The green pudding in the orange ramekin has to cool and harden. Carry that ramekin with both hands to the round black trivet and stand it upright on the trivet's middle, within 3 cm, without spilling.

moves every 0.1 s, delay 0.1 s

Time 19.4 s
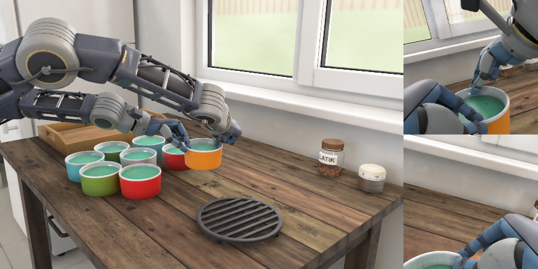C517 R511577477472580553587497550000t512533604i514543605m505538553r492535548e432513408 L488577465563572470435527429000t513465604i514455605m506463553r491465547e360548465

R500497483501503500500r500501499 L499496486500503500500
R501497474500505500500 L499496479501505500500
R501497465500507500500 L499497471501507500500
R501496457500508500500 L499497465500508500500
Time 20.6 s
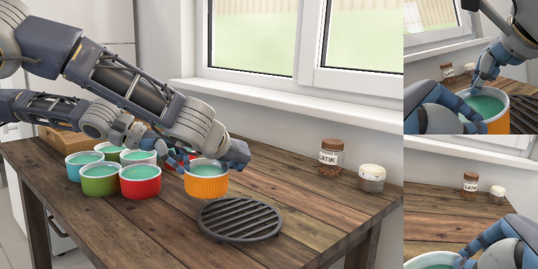C517 R515577429491580560598497519000t512533604i514543605m505538553r492536547e422506381 L489577425550572452416527453000t513465604i514455605m506463553r491465547e365548455

R499512478500505499500 L499512483500504499500
R499513489 L499512492500503500500t507469481m500499499r500499499
R500510497 L499510498
R500506499 L499507500
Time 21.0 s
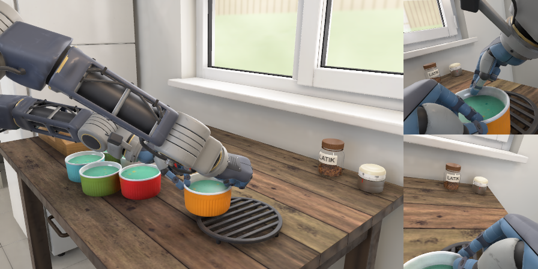C517 R515583422494580560599497514000t512533604i514543605m505538553r492536547e422509377 L489582419547572449413527458000t513465604i514455605m506462553r491464547e366551453

R499503499500500500500
L499499500
R499499499
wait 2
Lt503483493i504518492
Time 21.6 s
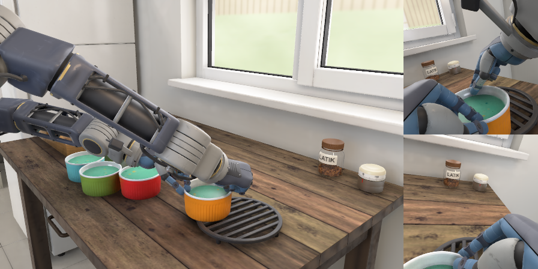C517 R515584421494580560599497514000t512533604i514543605m505538553r492536547e422509377 L490584419547572449413527458000t513465604i514454605m506462552r491464546e366551453

Lt499500500i500501500
Lt500502500i500498500
L499497499t500504500i500496500
Lt500511499i499490499m500500502r500501502
L499496499t500525499i499477499m500503504r500501504
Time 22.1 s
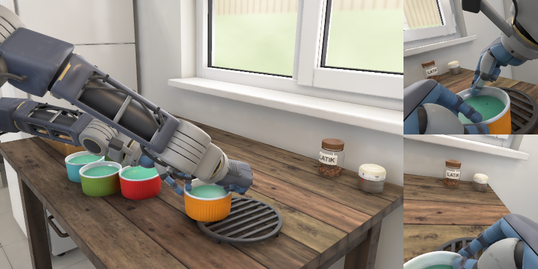C517 R515584421494580560599497514000t512533604i514543605m505538553r492536547e422509377 L490583419547572449413527458002t513470604i513449605m506462553r491464547e366551453

L498492500t500522500m500500505r500501505
R499498499 L498485501i500487500m500501506r500501505e499497503
L497476503m500500505r500501504
R500497499 L494470506m499500504r500501504
